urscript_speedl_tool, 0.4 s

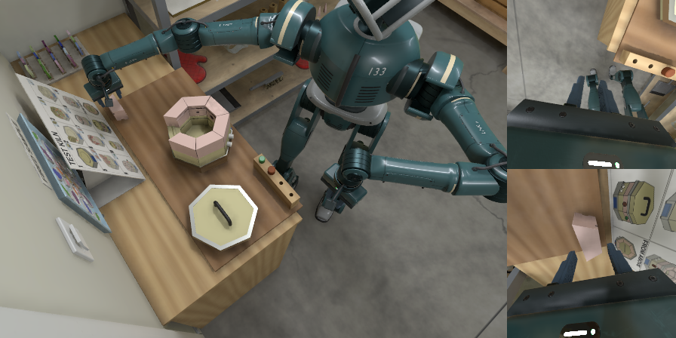R -504 972 781, -16 97 20, -79 0 -61, 56. L 246 880 356, 0 100 -1, -65 0 76, 27. Base. Camera 1872, 1 89 46, 100 -2 0

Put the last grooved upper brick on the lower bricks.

speedl(in_tool([0.016, 0.002, 0.068, 0.03, 0.00, -0.01]), a=5) # right
rq_move(124) # right
speedl(in_tool([0.000, 0.000, 0.000, 0.00, 0.00, 0.00]), a=5) # left
rq_move(193) # left
set_base([0.000, 0.000, 0.000])
